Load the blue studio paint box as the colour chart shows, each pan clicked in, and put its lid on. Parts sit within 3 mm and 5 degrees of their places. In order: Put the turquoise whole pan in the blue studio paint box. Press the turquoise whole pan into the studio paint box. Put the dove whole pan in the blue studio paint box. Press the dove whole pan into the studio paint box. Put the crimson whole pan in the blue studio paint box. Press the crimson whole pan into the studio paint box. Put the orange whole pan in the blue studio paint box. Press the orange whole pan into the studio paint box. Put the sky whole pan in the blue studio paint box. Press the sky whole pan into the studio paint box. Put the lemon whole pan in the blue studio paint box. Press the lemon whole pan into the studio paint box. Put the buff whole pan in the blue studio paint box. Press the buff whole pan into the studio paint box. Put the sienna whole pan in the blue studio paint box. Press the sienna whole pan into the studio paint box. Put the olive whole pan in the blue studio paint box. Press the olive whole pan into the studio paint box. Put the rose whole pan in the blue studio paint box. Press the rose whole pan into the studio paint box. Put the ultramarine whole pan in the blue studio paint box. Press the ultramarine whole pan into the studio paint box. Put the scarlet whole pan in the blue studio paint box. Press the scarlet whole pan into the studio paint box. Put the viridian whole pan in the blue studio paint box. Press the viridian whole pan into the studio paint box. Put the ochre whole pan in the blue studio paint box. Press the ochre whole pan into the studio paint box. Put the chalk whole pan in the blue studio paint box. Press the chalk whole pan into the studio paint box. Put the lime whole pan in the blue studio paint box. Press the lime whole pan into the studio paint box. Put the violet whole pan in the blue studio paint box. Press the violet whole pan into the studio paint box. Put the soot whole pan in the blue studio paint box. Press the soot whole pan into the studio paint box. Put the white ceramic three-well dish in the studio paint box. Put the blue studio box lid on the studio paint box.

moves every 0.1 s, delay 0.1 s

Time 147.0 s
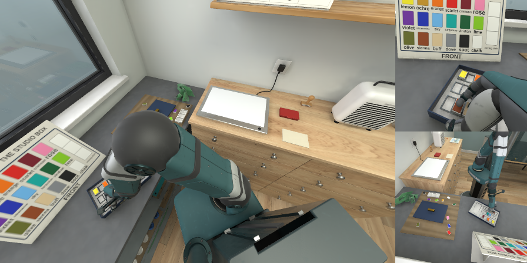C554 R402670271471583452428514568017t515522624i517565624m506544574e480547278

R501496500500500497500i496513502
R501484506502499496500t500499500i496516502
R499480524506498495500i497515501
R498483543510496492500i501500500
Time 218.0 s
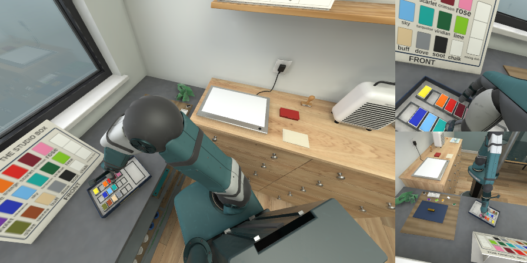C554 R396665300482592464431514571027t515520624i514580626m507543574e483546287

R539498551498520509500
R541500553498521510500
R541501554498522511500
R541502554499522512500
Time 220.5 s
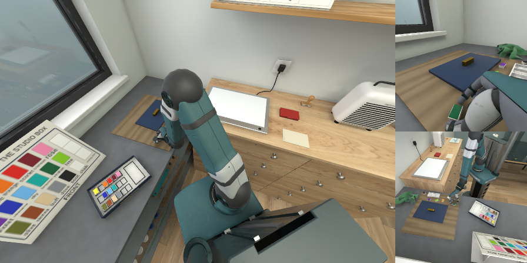C554 R437673362432573499499500600020t515522624i515571625m507543574e491552317

R500500500t500504500i500495500
Rt500504500
Rt500501500
hold
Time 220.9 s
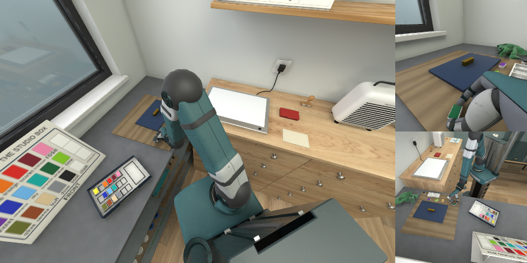C554 R437673362432573499499500600015t515525625i515568626m507543574e491552317

R500500500500499498500m500500499
R498499501501493489500
R496498502502486479500
R495499501503481475500
R496499501504481478500i500499500
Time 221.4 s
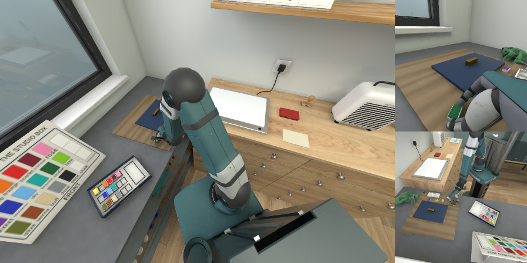C554 R437673362443582495490499599016t515525625i515567626m507543573e493550315

R499500500502491490500
R501501500499503502500
R502502500498506506500i500499499
hold
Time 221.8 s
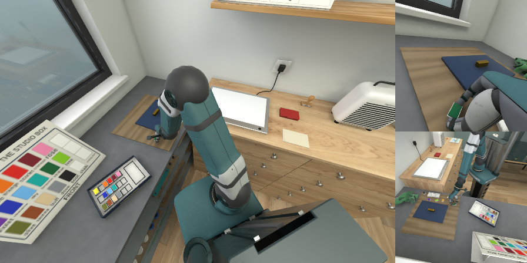C554 R436674362457590490478500598015t515525624i515568626m507543573e494548313

hold
hold
Rt500501500i500497500m500500499
R499500500t500505499i501494499m500500497
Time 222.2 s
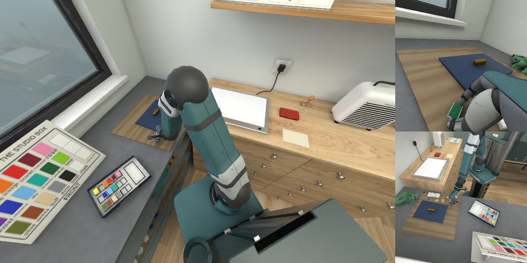C554 R437674362456589490479500598015t515525624i515568625m507543573e494548313

R499495500i501493499
R500488500t501506499i501493499m500500497
R501483501i501494499m500500497
R501483501t500504499i500496499
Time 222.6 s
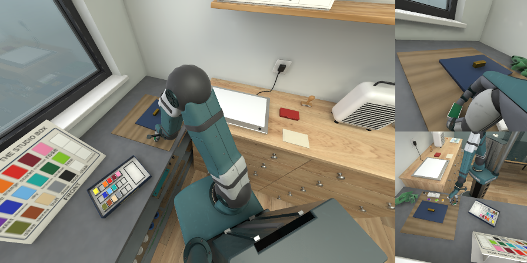C554 R437671362456589490479500598014t515525624i515566625m507543569e495547312

R500490500m500501498
hold
Rt501504499
R500500500
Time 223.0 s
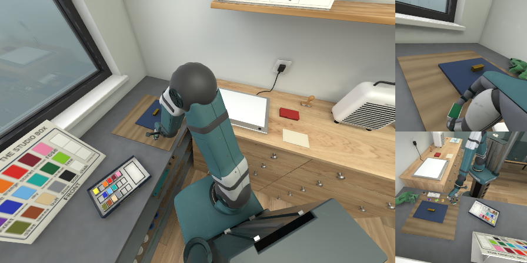C554 R437667362455589491479500598015t515525624i515567625m507544567e498545309

R499499498
R495494490500498500500
R489490479500495500500
R481491462500490500500
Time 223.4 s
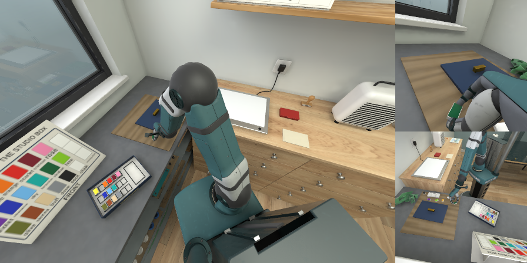C554 R435665358456589489476500597015t515525624i515566625m507544567e499543306

R473495448500487500500
R468498440500485500500
R466499436500484500500
R465500435500483501500t500505499m500500501
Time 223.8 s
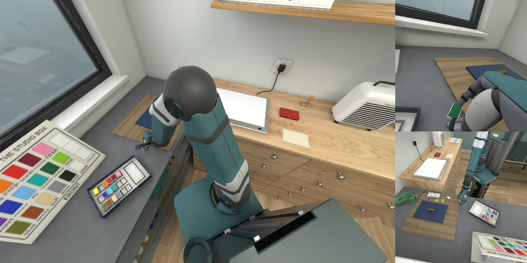C554 R425664340458589482460500592015t515525624i515566625m507544567e497542300

R465500434499483501500i501495499
R465501433499483500500t500506499i501494499m500500499
R466501434499483500500t500507499
R469502442499486501500m500500498
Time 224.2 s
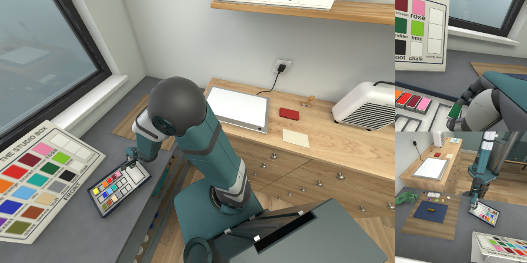C554 R412664314464589473440500580015t515525624i515566625m507544567e492542292

R475504451499489501500m500500498
R482510465499492501500
R489516477500495500500
R494513488500497500500
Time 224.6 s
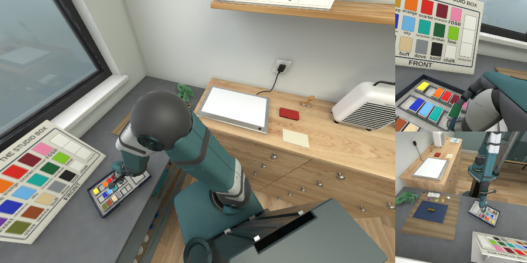C554 R403667297468589467429500570015t515526624i515567626m507544565e485544287

Rt500504499i500495499
Rt500503499i500496499m500500502
hold
Ri501496499m500500502
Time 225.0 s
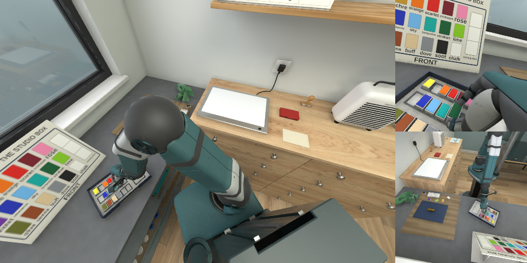C554 R402669295468589467428500569015t515525624i515567625m507544565e482546286

R500505500m499500502
R501509500
R500510500
R500507500
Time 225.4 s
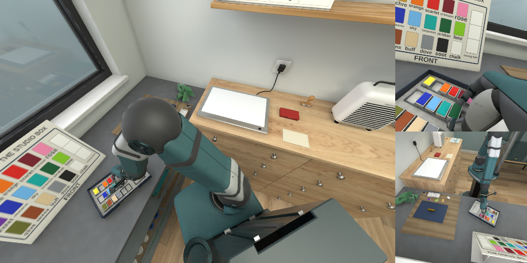C554 R402672295468589467428500569015t515525624i515567625m506544568e481547286

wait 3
Rt500502500i500498500
Rt500501500i500499500
Rt500498500i500502500
Rt500498500i500502500
Rt500498500
Ri500502500
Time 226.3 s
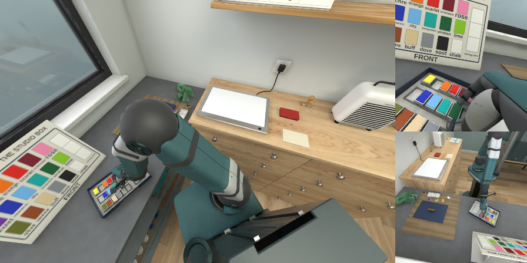C554 R402673295468589467428500569018t514523624i515569626m506544568e479548287

Ri500502500m500500502
Rm500499504
R501495499500500499500t501500500m500500505
R503486498499499497500m500499503
R506483494499498492500m500500502
R509488489498497486500m500500502
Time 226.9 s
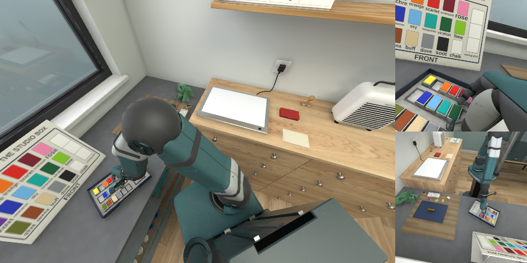C554 R403669295471590466427502569019t515523624i516571626m506543572e484545286

R508497488498497485500
R504503493
R501507498499500497500
R499508501
